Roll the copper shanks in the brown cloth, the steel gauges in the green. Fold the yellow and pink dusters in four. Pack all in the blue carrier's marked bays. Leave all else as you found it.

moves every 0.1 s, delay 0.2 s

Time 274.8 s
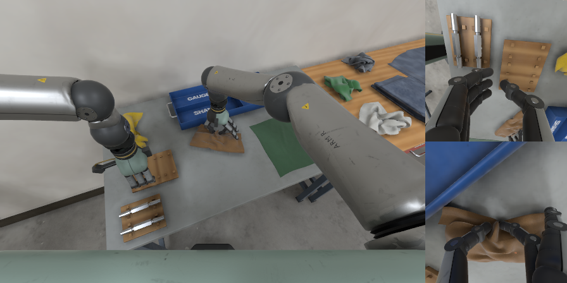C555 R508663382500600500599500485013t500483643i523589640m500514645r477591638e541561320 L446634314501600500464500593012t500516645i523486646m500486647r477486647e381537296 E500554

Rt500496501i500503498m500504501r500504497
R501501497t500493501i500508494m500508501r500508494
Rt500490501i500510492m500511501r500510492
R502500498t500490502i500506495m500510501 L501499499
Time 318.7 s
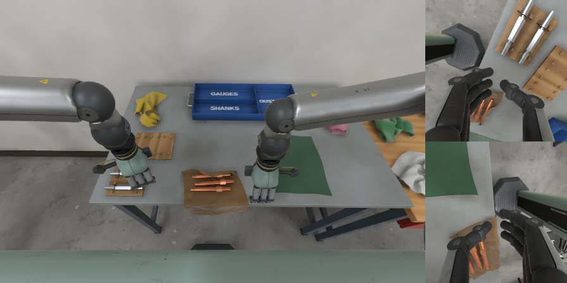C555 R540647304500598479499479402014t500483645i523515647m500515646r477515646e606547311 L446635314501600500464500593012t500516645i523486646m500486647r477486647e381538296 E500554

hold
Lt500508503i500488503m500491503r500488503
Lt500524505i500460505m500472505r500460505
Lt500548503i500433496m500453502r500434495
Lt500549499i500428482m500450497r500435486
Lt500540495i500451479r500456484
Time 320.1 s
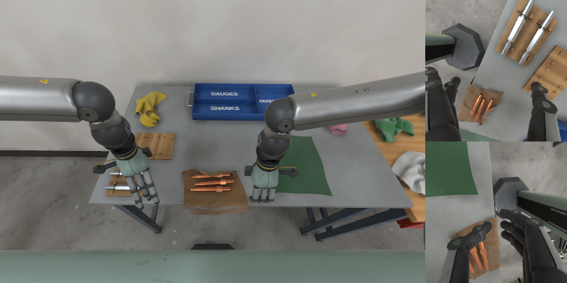C555 R540647304500598479499479402017t500482645i523517648m500517647r477518648e606547311 L446635314501600500464500593126t500575645i523400631m500427647r477399630e381538296 E500554

Ri500547480m500534494r500548479
Ri500518490
Ri500510492r500511491 Li500496496
hold
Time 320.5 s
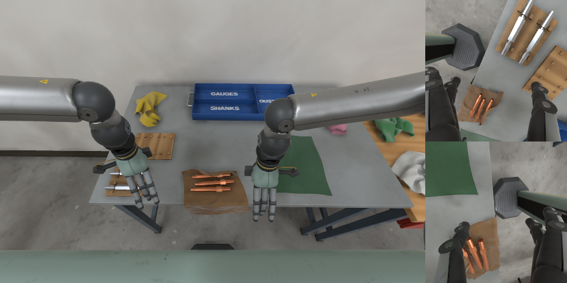C555 R540647304500598479499479402116t500434648i523593637m500567649r477592638e606547311 L446635314501600500464500593126t500575645i523400631m500427647r477399631e381538296 E500554

Rt500500499m500499500 Lt500499500i500498498m500501500r500498498
R500499500500499500500t500501501i500502498m500496502r500501499 L501499499500501500500t500498501m500504501
R500499500500498500500t500507503i500499501m500487504r500497503 L502500500500503500500t500492503i500500499m500514504r500501500
R500499501501497500500t500502500i500500499m500498500r500501500 L503501501500505500500t500498499i500497497m500501499r500498498
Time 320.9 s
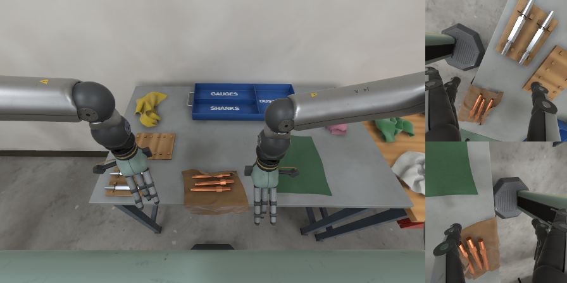C555 R540647304500598479499479402126t500426645i523602630m500573647r477602629e606547311 L446635314501600500464500593126t500575645i523400631m500427647r477399631e381538296 E500554

R500499502502495501500t500504501i500499500m500495501r500500501 L504501501500506500500t500498499m500501499
R499499503502493501500t500514503i500498502m500479503r500497502 L506501502500508500500t500500498m500498497
R499499504502493501500t500499498i500503497m500502498r500500499 L507502503501511500500t500498499m500502499
R498499505502492501500t500500498i500504496m500504497r500502498 L508502503501513500500t500496499m500503499
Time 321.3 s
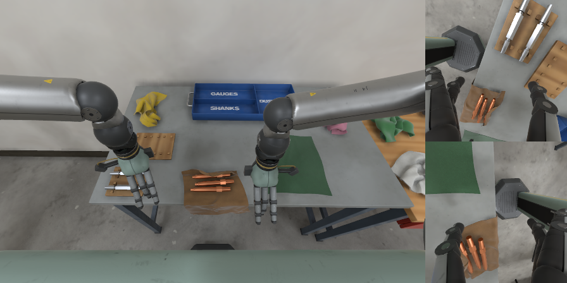C555 R540647305500598481504481402119t500430647i523600632m500566649r477602630e605547311 L447636315501600499470501596120t500570646i523402633m500433648r477401633e382538297 E500554

R498500505502490501500t500498497m500508496 L508502503500513500500t500496500m500504500
R498499505503489501500t500502498m500501498 L509503504500514500500t500496500m500504500
R498499506503489501500t500505499m500497499 L510504504500516500500t500497500m500504500
R498499506503488501500t500506500m500496500 L510504504500517500500t500497500m500504500
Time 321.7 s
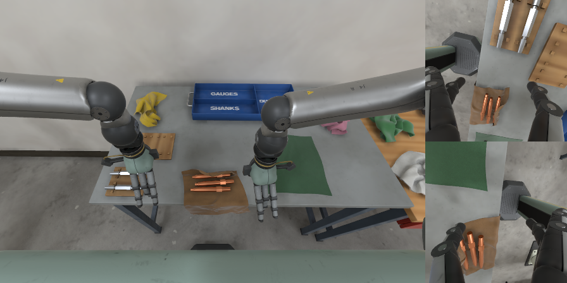C555 R539647308501599483517483403113t500433646i523599633m500563647r477602629e603546312 L450637316500600500488500599113t500567645i523401633m500436647r477400632e385538300 E500554

R498499506503487502500t500507501i500504497m500490502r500498502 L510503505501517500500t500497500m500504500
R497499507504487502500t500518502i500501499m500472501r500495504 L511503505501518499500t500497500m500504500e511498508
R497499507504487501500t500499499i500504496m500499499r500501500 L511503505500518499500t500497500m500505500
R497499506503487501500t500499499m500503498 L510503505500517500500t500497500m500504500
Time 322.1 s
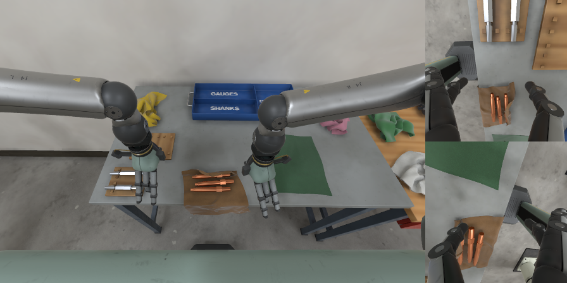C555 R538647311502599488535488407102t500439645i523599633m500559647r477602629e602545313 L455639319500600500514500599105t500563645i523401633m500441647r477400632e390539304 E500554

R497499507503487502500t500497498m500508498 L510504504500517500500t500495500m500505500
R498499507504488502500t500502499m500501499e498496500 L510504504501517500500t500497499m500504500
R498499506504488501500t500506500m500497500e498496501 L509503503501517500500t500496499m500505500
R497499505503488501500t500507500m500494500r500499501e498498501 L508503503500516500500m500504500
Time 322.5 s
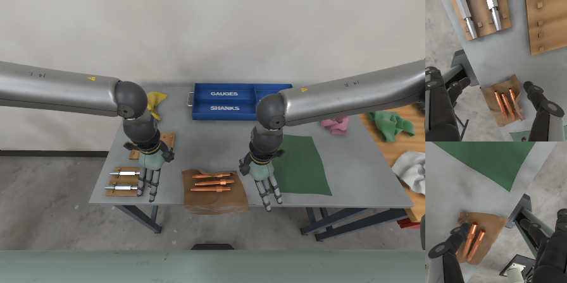C555 R536647314502600494553494416093t500442645i523602629m500553647r477602629e600544313 L459641321500600499540501592096t500560645i523401633m500446647r477400632e395538308 E500554

R497499505502489501500t500513500i500497503m500482500r500495504e499498501 L507503503500515500500t500495500m500505500
R497499505502489501500t500502500i500501500m500498500r500500501e498498501 L507503502500514500500m500504500
R497499505502489501500t500501500m500499500r500501499e498498501 L507503502500513500500t500495500m500505500
R496500505501488500500t500499500i500501499m500502500 L506503502500514500500t500492500m500504500
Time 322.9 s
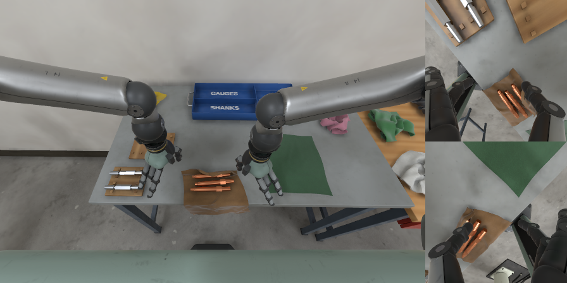C555 R535646318501600498567498426078t500449645i523602629m500545647r477601630e599542314 L463642323500600500561500579087t500556645i523401633m500451647r477400632e399538311 E500554

R496500505500488500500t500502500m500498500 L506502502500514500500t500495500m500505500
R495500504500487500500t500505500m500497500 L506503502500515500500t500493500m500504500
R495500505500486500500t500505500m500496500 L506503502500515500500t500496500m500505500
R495501505500486500500t500504500m500496500 L506503502500515500500t500494500m500504500
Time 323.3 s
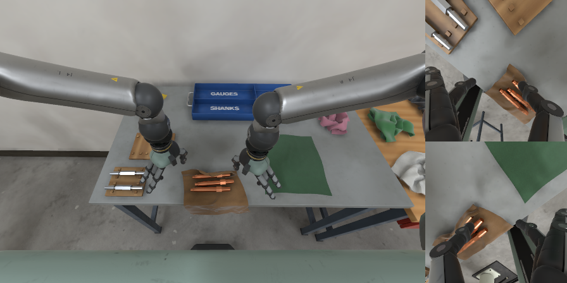C555 R533647320500600500580500439075t500451645i523601631m500543647r477602629e598542315 L466644325499600499576501564075t500549645i523401633m500456647r477400632e402539313 E500554

R495501505500486500500t500505500m500495500 L507503502501516500500t500492500m500505500
R495501505500487500500m500495500 L506503502501515500500t500498500m500506500
R494501505500487500500t500505500m500495500 L506503502500514500500t500491499i500499499m500518497r500500499
R494501504500487499500t500504500m500495500 L506503501500514500500t500499500i500496497m500501500r500497497
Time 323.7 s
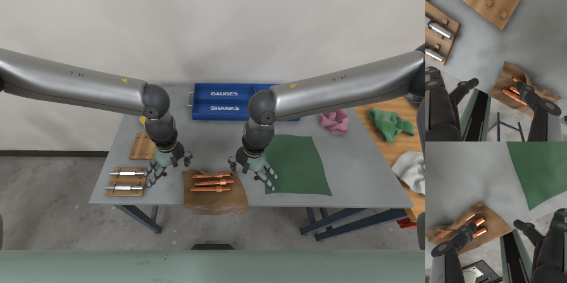C555 R531647323500600500591499458066t500455645i523601631m500539647r477602629e595541316 L468646326499600500590501544065t500543645i523401632m500461647r477400632e406539314 E500554

R495501504500487499500t500506500m500495500 L505503501500514500500t500496500m500500501r500497497e510498504
R495501504500488500500m500495500 L504502501500513500500t500495500m500498501
R495501504500489500500t500506500m500495500 L505502501500512500500t500494500m500504500
R496501503500490500500t500505500m500495500 L505502501500511500500m500505500
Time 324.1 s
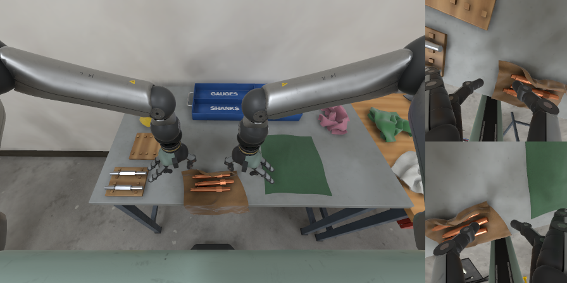C555 R529648325502600500597498477055t500460645i523601631m500533647r477602629e591541317 L471648327499600500597501524053t500539645i523401632m500468646r477401633e410539316 E500554

R497500503500491500500t500506500m500495500 L504501501500510500500t500495500m500505500
R497500502500493500500t500505500m500496500 L503501500500508500500t500495500m500505500
R497500501500494500500t500506500m500495500 L502501500500506500500t500494500m500505500
R498500500500496500500t500506500m500496500 L501501500500504500500m500504500
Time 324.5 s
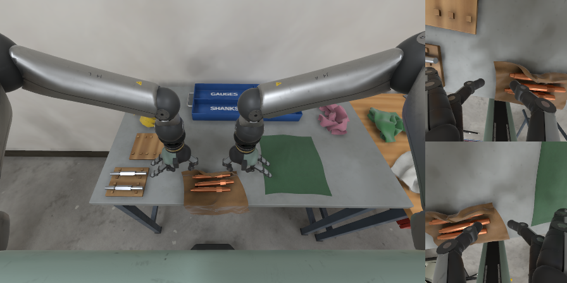C555 R527649327502600500600498493044t500466645i523601631m500528647r477602629e588541318 L473649328498600500600502507044t500534645i523399631m500472647r477401633e412539317 E500554

R499500500500498500500t500506500 L501500499500503500500t500495500m500503500
R500500500500499500500t500503499i500502498m500496499 Lt500495500
Rt500508498i500499500m500488497r500497503 Lt500498499m500503499
Rt500502500i500502498m500499500r500501500 Lt500493498i500501500m500512496r500498499
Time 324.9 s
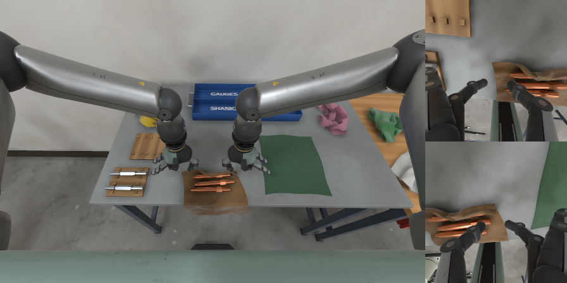C555 R526650328502600500600498499033t500472645i523601631m500523647r477602629e587541318 L473650328498600500600502499033t500528645i523399631m500477646r477401633e413539317 E500554

Rt500503500m500498500r500500501 Lt500499500i500498498m500500501r500496496
Rt500500501m500506501r500501499 Lt500499500m500501500
Lt500501501i500497498m500494502
Ri500504496 Lt500500501i500496496
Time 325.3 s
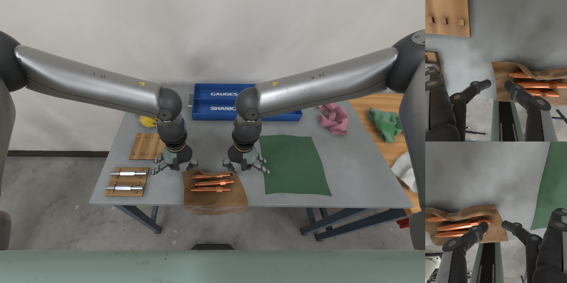C555 R526650328502600500600498499024t500476645i523599633m500518646r477602630e587541319 L473650328498600500600502499022t500523644i523402633m500484645r477400632e413539318 E500554

L499499500i500497497
hold
Ri500502498
hold
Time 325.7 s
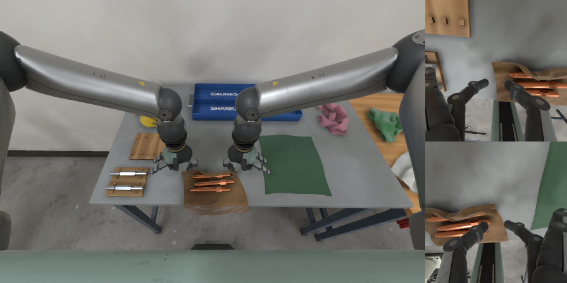C555 R526650328502600500600498499028t500477645i523600632m500522646r477602629e587541319 L473650328498600500600502499028t500524645i523398630m500479646r477398629e413539317 E500554

hold
Rt500497500m500503501 L500500499
R499499498t500498500i500503498m500501501 L501501499
R498499498500500501500t500495500m500505500 L501502500501499500500
R497499498t500499500i500504496m500501500 L501502500501498500500
R497500498501500502500t500496500m500503500 L502503500500498500500
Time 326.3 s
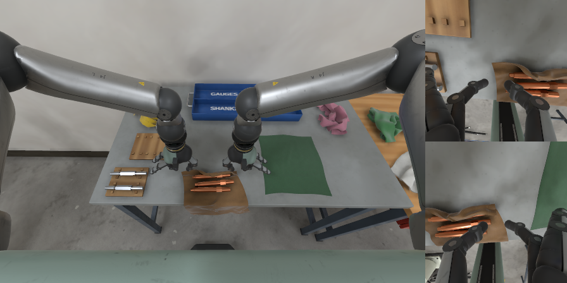C555 R526650328502600500600498499031t500475645i523599633m500524647r477602629e587541319 L473650328498600500600502499028t500524645i523397629m500478647r477397629e413539318 E500554

R496500497t500499500m500501500 L503504501500498500500
R495500497500500502500t500496500m500504500 L503505502500497500500
R494499497500500502500t500499500m500501500 L502506502500497500500
R494499497500500503500t500496500m500503500 L502506502500497500500
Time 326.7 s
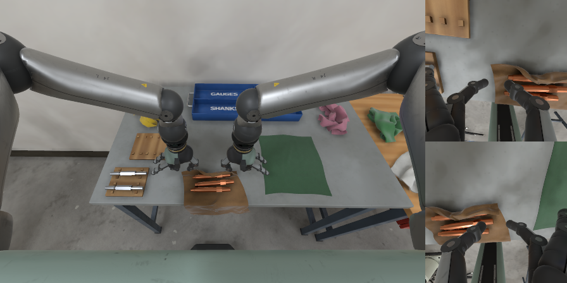C555 R524650328500600500600500499036t500472645i523602629m500526647r477602629e588542318 L474651329498600500600502502028t500524645i523397629m500478647r477397629e414541318 E500554

R494500497500500503500t500499500m500501500 L503505502501497500500
R495500497500500502500t500496500m500504500 L503505501501497500500
R494500497500500502500t500499500m500501500 L502506501500497500500
R493500497500500503500t500496500m500503500 L501506501500498500500
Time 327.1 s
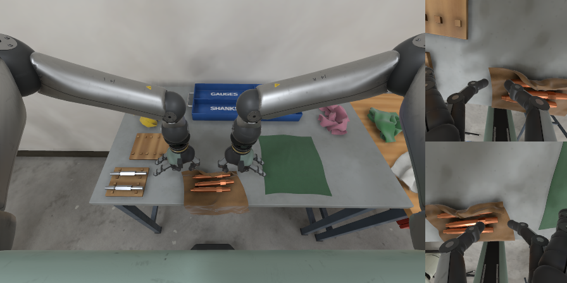C555 R522650327496600500600504499042t500470645i523603629m500529647r477602629e588542318 L475654331498600500600502507028t500524645i523397629m500478647r477397629e416543319 E500554

R494500497500500503500t500499500m500501500e500499500 L501505501500498500500
R495500497500500503500t500496500m500504500e501499499 L502504500
R494500497501500503500t500499500m500501500e501502500 L501504500e504504500
R495500496500500502500t500496500m500504500e502504500 L500504499e503502501
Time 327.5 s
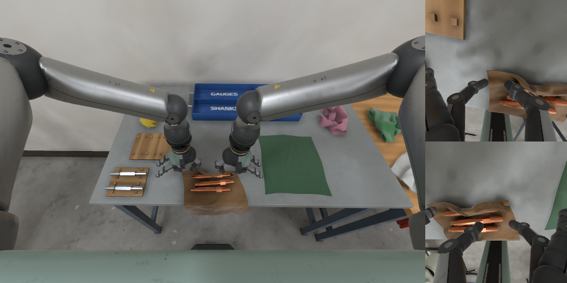C555 R519650326492600500600508499046t500467645i523603629m500531647r477602629e588543318 L476657331498600500599502511028t500524645i523397629m500478647r477397629e417545319 E500554

R495499497500500502500t500499500m500501500 L501502500501500500500
R495502497500500503500t500496500m500504500 L500504499
R494501498500500503500t500499500m500501500 L500504499
R494501498500500503500t500496500m500504500 L500504499
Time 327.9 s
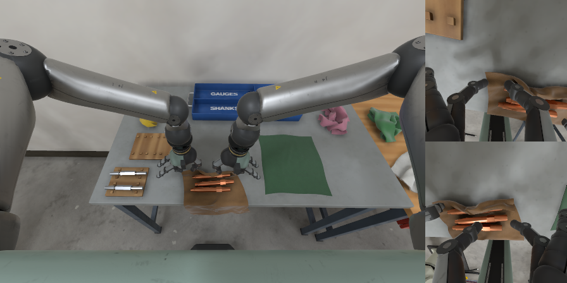C555 R517650325489599500599511499051t500465645i523603629m500534647r477602629e589543318 L476659332498600500599502511028t500524645i523397629m500478647r477397629e418546320 E500554

R494502497500500503500t500499500m500501500 L500503499
R494502497500500503500t500495500m500504500 L500503499
R494502497500500503500t500498500m500501500 L500503499
R495502497500500503500t500495500m500504500 L500502499
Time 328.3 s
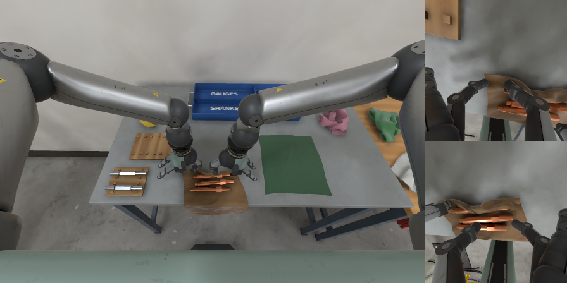C555 R514651324484599500599516499056t500463645i523603629m500537647r477602629e590545318 L476661332498600500599502511028t500524645i523397629m500478647r477397629e418547320 E500554

R496501498t500499500m500501500 L499502499
R497500498501500501500t500496500m500504500
R498500498501500501500t500493500m500507500 L500501499
R500500499500500501500t500490500m500510500
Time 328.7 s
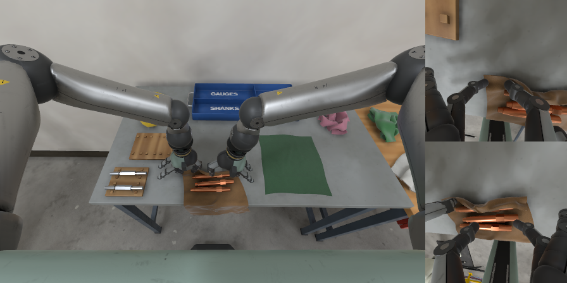C555 R511652324480598500598520499062t500459645i523603629m500539647r477602629e591547318 L476662332498600500599502511028t500524645i523397629m500478647r477397629e419548320 E500554

R500500499t500488500m500511500
Rt500488500m500512500 L500499499
Rt500487499m500512499
R500499499
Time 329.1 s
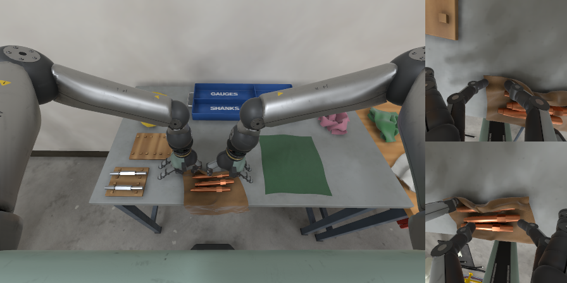C555 R511652324479598500598521499080t500451645i523603629m500548647r477602629e591548318 L476663332498600500599502511028t500524645i523397629m500478647r477397629e419548320 E500554

hold
Rm500502500
L500501499
Rt500499500 L500503499
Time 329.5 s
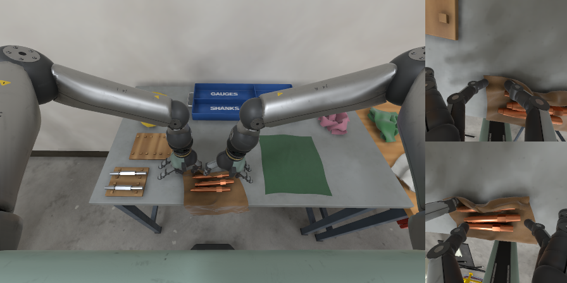C555 R511652324479598500598521499102t500440645i523603629m500559646r477602629e591548318 L476662332498600500599502511028t500524645i523397629m500478647r477397629e419548320 E500554

L499504499
L499503499
L500499499
hold
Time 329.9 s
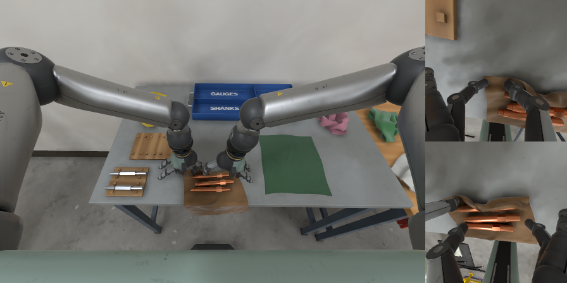C555 R511652324479598500598521499104t500438645i523603629m500560646r477602629e591548318 L476663332498600500599502511027t500523645i523397629m500478647r477397629e419549320 E500554

hold
hold
hold
hold
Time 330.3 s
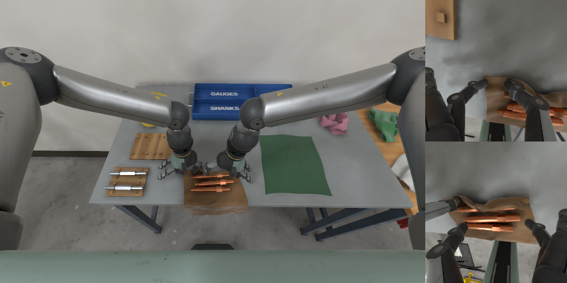C555 R511652324479598500598521499105t500438645i523603629m500560646r477602629e591548318 L476663332498600500599502511028t500523645i523397629m500478647r477397629e419549320 E500554

hold
R500499499500495500500 L501499499499499500500
R500499499500490500500 L503498499
R500499496500490500500 L502499499
R501499493500491500500 L501501499
R501499492500491500500 L500502499
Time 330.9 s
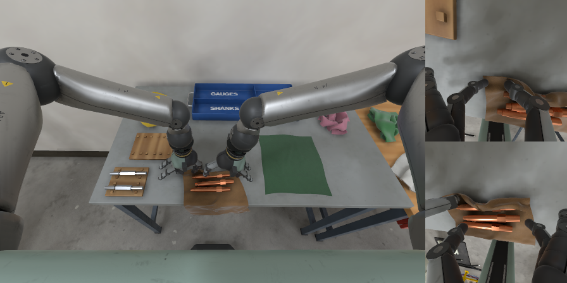C555 R511652324479598499598521507105t500438645i523603629m500560646r477602629e591547318 L477663332498600499599502512028t500524645i523397629m500478647r477397629e419549320 E500554

R501500492500491500500 L500502499t500499500m500502500
R501500494500490500500 L500502499t500497500i500501501m500505499r500501501
R501501495500490500500 L501502499t500492498i500505504m500513496r500503503
R502501496500491500500 L501502499t500487495i500506505m500520492r500505505
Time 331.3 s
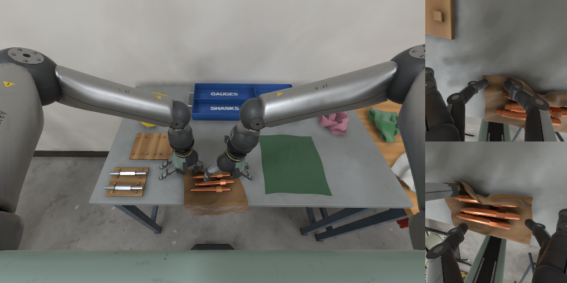C555 R511652321480598496596521520105t500438645i523603629m500560646r477602629e591547318 L477663332499600500599502512027t500523645i523397629m500478647r477397629e419549320 E500554

R502501495499491500500 L501502499t500486495i500506505m500520492r500506505
R502501495500490500500 L502500499t500489497i500506505r500506505
R502501495500490500500 L503499499t500491498i500506505r500506505
R502501494500491500500 Li500507505m500509497r500507505
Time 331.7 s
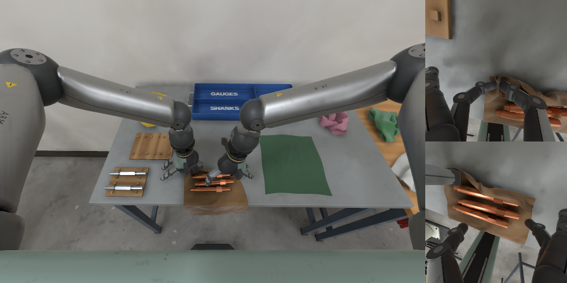C555 R512653319480598493592521534105t500438645i523603629m500560646r477602629e590546318 L478664332498600499599502512000t500513641i523403633m500495641r477401633e420550320 E500554

R502501495500491500500 L502500499t500491497i500507504m500511496r500507505
R502502495500491500500 L502500500t500491497i500506504
R502502495500491500500 L502500500t500490496i500506504m500512495r500505503
R502501495500490500500 L503500499i500506504
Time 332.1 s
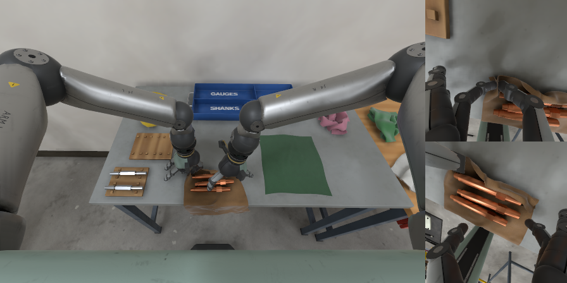C555 R513654317482598490586521547105t500438645i523603629m500560646r477602629e590546318 L479664332498600499599502512000t500512642i523411639m500494642r477409639e421550321 E500554

R501501495500491500500 L503500499i500503502m500513495
R501502497500495500500 Lr500503502
R500502498 Lt500490496i500499499r500503502
R500502499 L501501499t500489496i500498499m500513494r500502501
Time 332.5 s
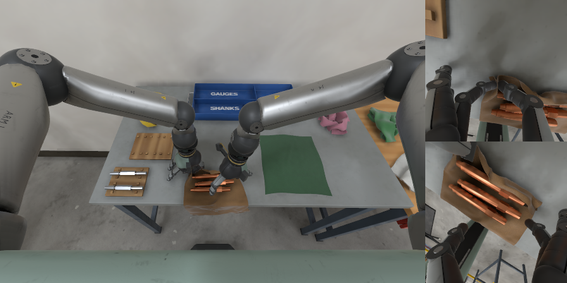C555 R514655315483598488578521559105t500438645i523603629m500560646r477602629e589546318 L480664332498600499599502512000t500511643i523417643m500494642r477414642e422550321 E500554

R500502499 Li500499499r500500499
Lm500514494r500500499
Li500500499r500502501
Lt500489495i500502501r500505502
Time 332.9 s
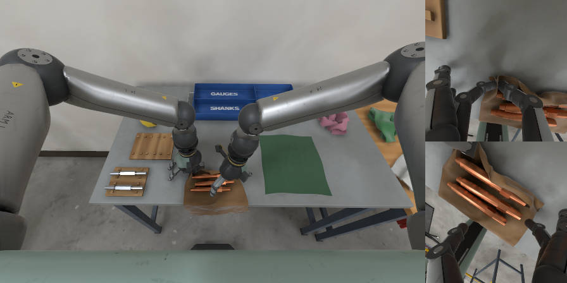C555 R514656315483598487577521560105t500438645i523603629m500560646r477602629e588546319 L480664333498600500599502512000t500511643i523415642m500494643r477417643e422550321 E500554

Li500504502
R500500499 Li500505502
R500506500 Li500503501r500502501
R499512501 Li500503501
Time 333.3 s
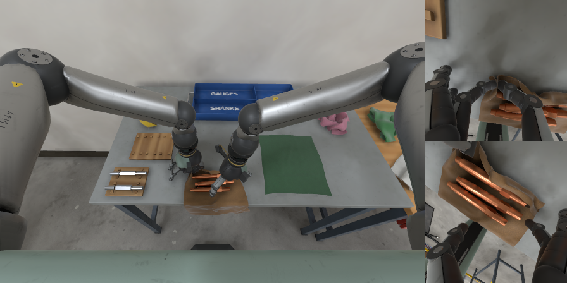C555 R514656315483598487577521560105t500438645i523603629m500560646r477602629e588546319 L480664333498600500599502512000t500511643i523417643m500494643r477421644e422550321 E500554

R499509504
R499504507
R499501511
R499500514
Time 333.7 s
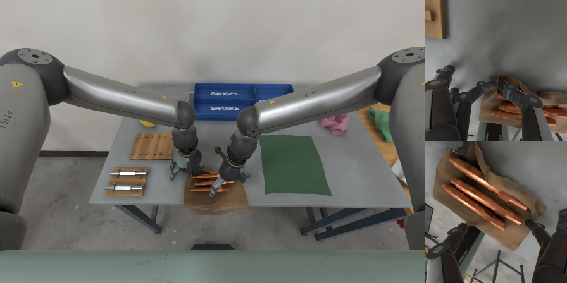C555 R514660316484598487577521560105t500438645i523603629m500560646r477602629e587549319 L480664333498600500599502512000t500511643i523421645m500494643r477423645e422550321 E500554

R499500516
R499499515
R498499516
R498500516
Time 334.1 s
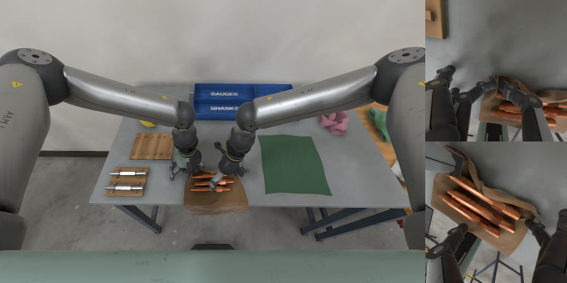C555 R513660322483598487577521560104t500438645i523603629m500560646r477602629e586549319 L480664333498600500599502512000t500511643i523422645m500494643r477423645e422550321 E500554

R498500515
R499499514
R499499513
R499499511
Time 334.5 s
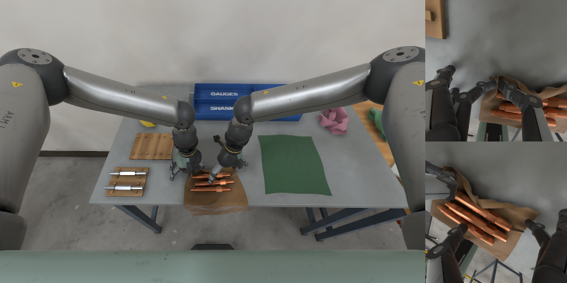C555 R513660329483598487577521560104t500438645i523603629m500560647r477602629e584549320 L480664333498600500599502512000t500511643i523422645m500494643r477423645e422550321 E500554

R501496509
R504492507
R506488506
R508484505
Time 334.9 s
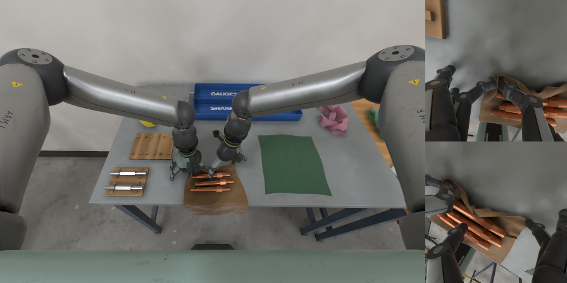C555 R512660335483598487577521560104t500438645i523603629m500560647r477602629e582548320 L480664332498600499599502512000t500511643i523422645m500494643r477423645e422550321 E500554

R507484503
R505488501
hold
R501498500
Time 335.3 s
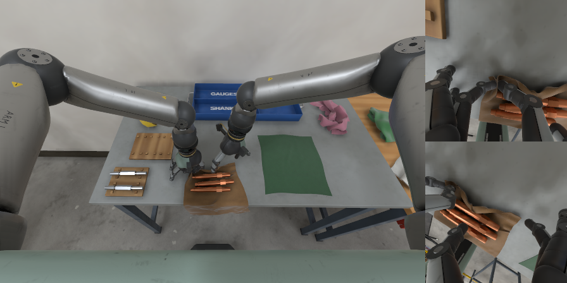C555 R515654337483598488577521560104t500438645i523603629m500560647r477602629e585544319 L480664333498600500599502512000t500511643i523422645m500494643r477423645e422550321 E500554

hold
hold
Rt500502500m500499500
R500500499500500499500t500505501i500499502m500493501r500499501
R500500499500501499500t500502500i500500501m500498500r500500499
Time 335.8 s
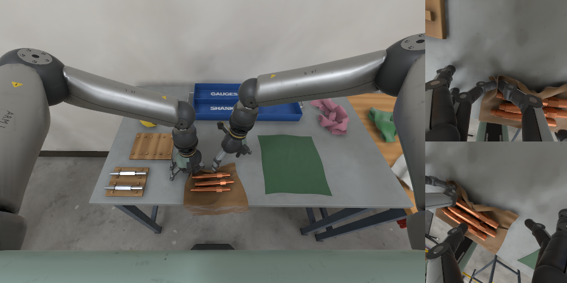C555 R516652337483598487577521560104t500438645i523603629m500560647r477602629e586543319 L480664333498600500599502512000t500511643i523422645m500494643r477423645e422550321 E500554

R501500500501502499500t500504500m500497500
R502500500501503499500m500496500r500501499
R502500500501503499500t500504500
R502500500501503498500m500496500
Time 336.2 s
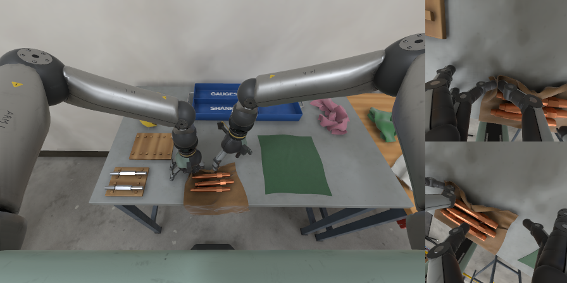C555 R516653338485598488579519558096t500442645i523602630m500556647r477602629e586543319 L480664333498600500599502512000t500511643i523422645m500494643r477423645e422550321 E500554

R502501500501504498500t500504500m500496500
R502501500501504498500m500496500
R503501500502504498500t500504500m500496500
R503501500502504498500t500507500m500496500
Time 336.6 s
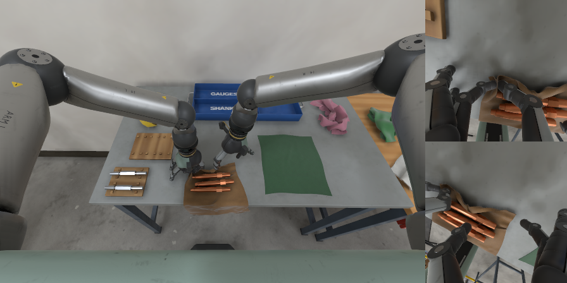C555 R517653338486599490583517554088t500445645i523602629m500551647r477603629e585543319 L480664333498600500599502512000t500511643i523422645m500494643r477423645e422550321 E500554

R503501500501505497500t500510500m500496500
R502501499501505497500t500509500m500495500
R502501500502505498500t500508500m500495500
R502502500502505498500t500506500m500495500
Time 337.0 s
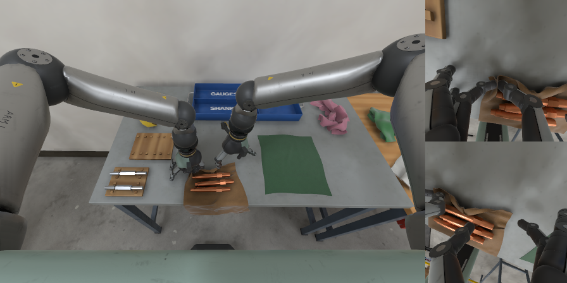C555 R519654339490599493587512548076t500453645i523602629m500547647r477603629e585544320 L480664333498600500599502512000t500511643i523422645m500494643r477423645e422550321 E500554

R502502499501504498500t500506500m500495500
R502502499501504497500t500504500m500495500
R501502500502504497500t500504500m500495500
R500502500502504498500t500505500m500495500
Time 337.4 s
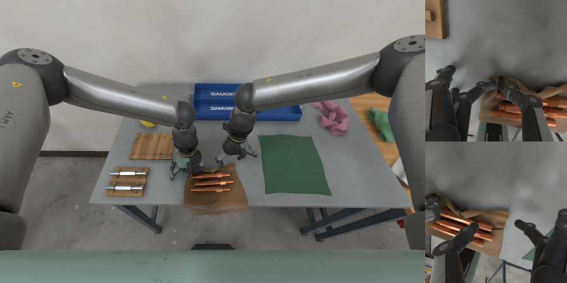C555 R520655339492600496590509542064t500460645i523602629m500541647r477603629e584544320 L480664333498600500599502512000t500511643i523422645m500494643r477423645e422550321 E500554

R500502499501504498500t500505500m500495500
R499503499501504498500t500505500m500495500
R498505499501504498500t500505500m500495500
R497506499501504497500t500505500m500495500
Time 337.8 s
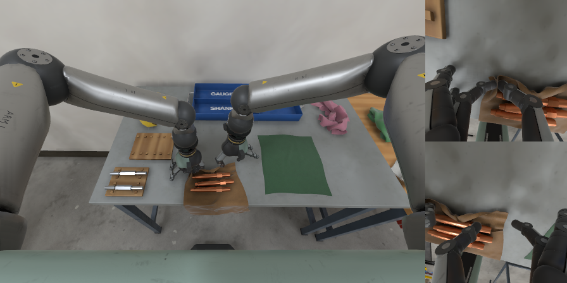C555 R520656339496600498593505537053t500464645i523602629m500535647r477603629e582545320 L480664333498600500599502512000t500511643i523422645m500494643r477423645e422550321 E500554

R496507499501504497500t500505500m500495500
R495508499501504497500t500505500m500495500
R495507499501504498500t500505500m500494500
R496505499501503499500t500505500m500494500
